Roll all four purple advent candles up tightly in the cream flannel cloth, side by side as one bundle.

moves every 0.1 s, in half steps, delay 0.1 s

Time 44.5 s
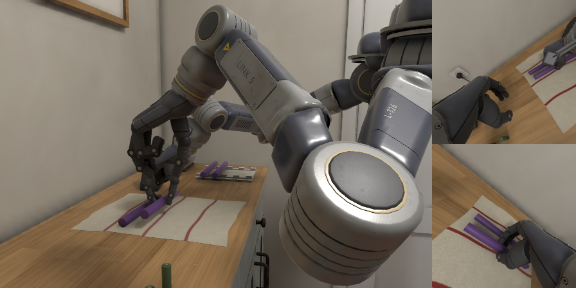C509 R468565452500600500403500524016t515530625i524561625m507561625r490543556l478542551e542527508 L479533392502599510597500476029t515475624i524432626m507431625r490460566l478461560e529525320

R503514501
R503504501
R503500501
hold
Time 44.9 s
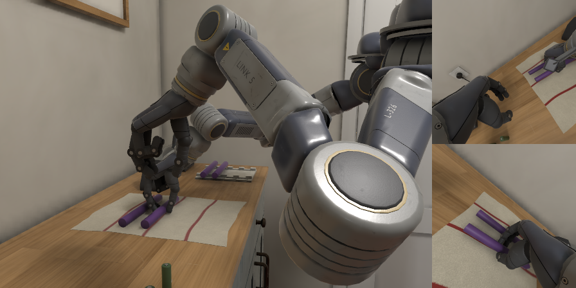C509 R468570452500600500403500524016t515530625i524561625m507561625r490543556l478542551e543529508 L479533392502599510597500476029t515475624i524432626m507431625r490460566l478461560e529525320

Rt501512497i499496499m499494498
Rt500505499i500498500m500498499
Rt500499500i500501500m500501500
Rt500498500i500502500m500502500
Rt500497500i500503500m500503500
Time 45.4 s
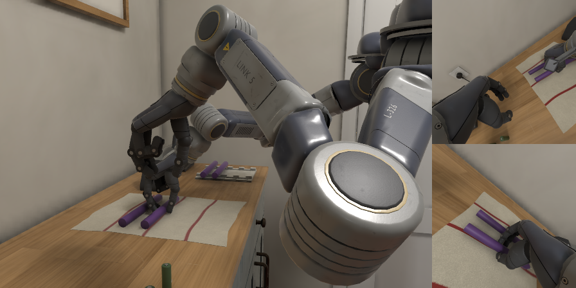C509 R468570452500600500403500524018t515529625i524562625m507562625r490543556l478542551e543529508 L479533392502599510597500476029t515475624i524432626m507431625r490460566l478461560e529525320

Rt500496500i500504500m500504500
Rt500496500i500505500m500505500r500498504l500499501
Rt500498499r500499504l501498505
Rr500497504l500498504
